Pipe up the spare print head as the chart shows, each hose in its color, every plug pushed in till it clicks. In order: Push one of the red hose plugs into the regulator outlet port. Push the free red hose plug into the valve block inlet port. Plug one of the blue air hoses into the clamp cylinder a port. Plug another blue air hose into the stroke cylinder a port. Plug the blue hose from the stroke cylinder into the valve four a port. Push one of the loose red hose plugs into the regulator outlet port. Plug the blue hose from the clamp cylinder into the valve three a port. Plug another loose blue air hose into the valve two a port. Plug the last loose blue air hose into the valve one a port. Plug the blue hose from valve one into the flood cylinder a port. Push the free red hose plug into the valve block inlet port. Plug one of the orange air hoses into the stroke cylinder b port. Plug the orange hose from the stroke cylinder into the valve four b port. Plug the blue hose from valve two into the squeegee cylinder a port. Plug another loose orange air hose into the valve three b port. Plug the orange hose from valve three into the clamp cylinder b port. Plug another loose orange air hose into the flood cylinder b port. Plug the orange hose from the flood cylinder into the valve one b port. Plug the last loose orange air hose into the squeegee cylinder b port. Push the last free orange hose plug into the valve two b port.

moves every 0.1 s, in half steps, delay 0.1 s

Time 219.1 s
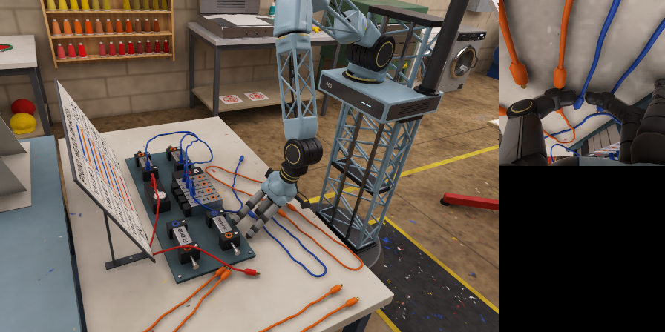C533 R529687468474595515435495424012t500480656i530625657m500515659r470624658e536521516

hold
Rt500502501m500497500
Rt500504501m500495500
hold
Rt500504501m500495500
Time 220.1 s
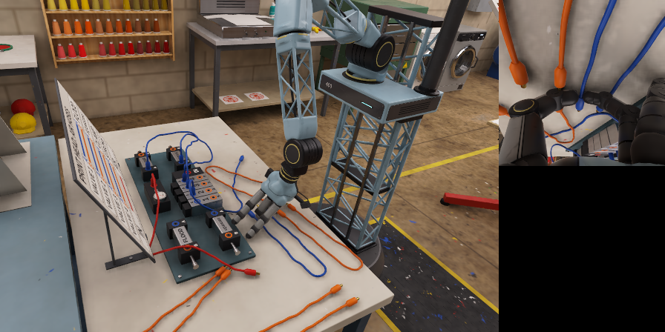C533 R529687468474596515435495424003t500483657i530620661m500509659r470623659e536521516

R503482503i500492507m500484490r500492507
R503466503t500511495i500491506r500492506
R502456501t500510495i500493505m500485491r500492506
R502462501t500507497i500493505m500490495r500493505
Rt500505498i500492505m500492497
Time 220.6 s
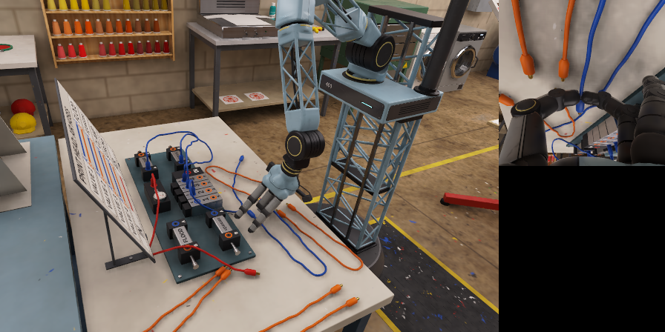C533 R529679468474595515435494424001t500485657i530610669m500509659r470609670e537515519

Ri500495503
R502502501i500500499
Ri500499500
Ri500498501r500504497
Ri500497502
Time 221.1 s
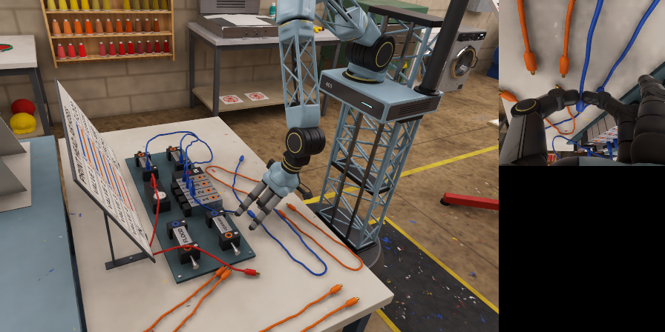C533 R529679468474595515435495424001t500485658i530604672m500509660r470608670e537514520

hold
R501500502r500507495
Rr500508494
hold
Rr500504497
